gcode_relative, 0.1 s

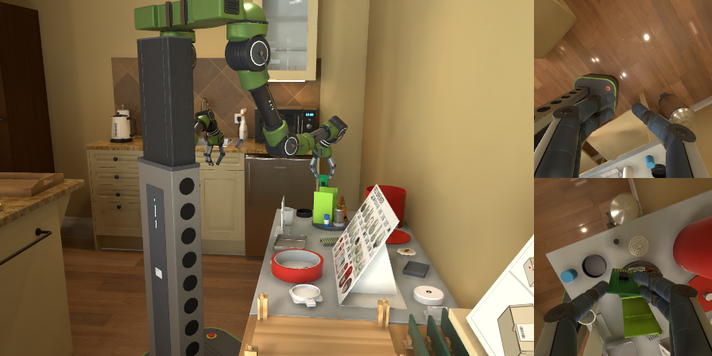R 596 -146 202, 12 -2 -99, 45 -89 7, 36, tips 0 -28 146, 12 22 146, -12 28 147. L 363 373 214, -9 0 -100, 100 -2 -9, 23, tips 0 21 146, 12 -19 146, -12 -19 147. Base. Camera -946 -1432 656, 66 71 -23, 73 -68 1

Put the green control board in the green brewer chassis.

T1 G91 G1 X1.5 Y-2.2 Z-14.8 A-0.3 B3.3 C2.5 S20.0
T1 M100 (index) 0.0 1.0 0.1
T1 M100 (middle) 0.0 1.0 0.6
T2 G91 G1 X0.0 Y0.0 Z0.0 A0.0 B0.0 C0.0 S22.5
